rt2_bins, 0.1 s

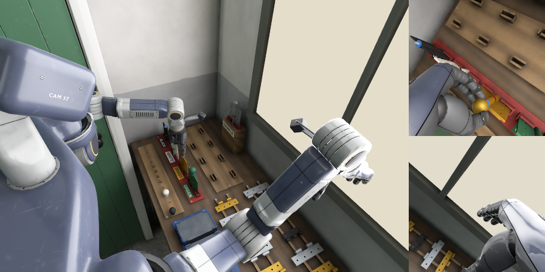R 581 -198 1259, 0 0 -100, 100 0 0, 96, tips 15 -12 123, 21 106 124, 4 106 125, -13 107 122, -28 104 102. L 458 356 988, -19 -37 -91, -42 -81 41, 17, tips 16 -30 124, 23 -62 125, 5 -63 125, -10 -40 59, -21 -40 53. Base. Camera 111 -338 1749, 42 63 -66, 83 -55 0

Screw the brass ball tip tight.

0 128 128 128 128 128 128 0 128 128 128 128 128 128 128 128 128 128 128 128 128 128 128 128 127 128 128 129 86 249 127 129 129 128 128 128 128 128 128 128 128 128 128 127 126 128 128 128
